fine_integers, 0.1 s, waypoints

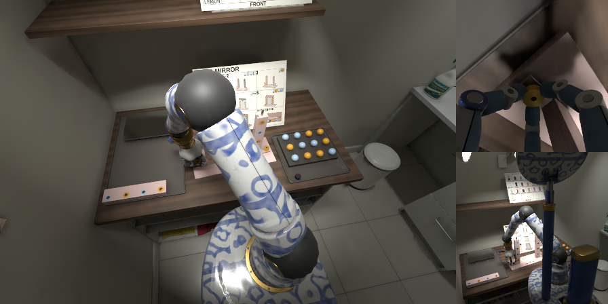R 467 191 48, 6 -13 -99, 39 -91 14, 19, tips 0 -16 146, 16 9 146, -15 9 146. Base. Head -10 55. Camera 11 139 756, 56 -10 -82, -17 -99 0
46692,19076,4810,29450,5988,577,1874,0,-1601,14569,1644,891,14618,-1463,943,14585,0,0,0,-1708,9641

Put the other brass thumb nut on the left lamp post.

46808,19019,4586,29923,-3062,-140,463,0,-126,13854,-332,-225,13493,272,-11,13605,-21,9,2,-1693,9641
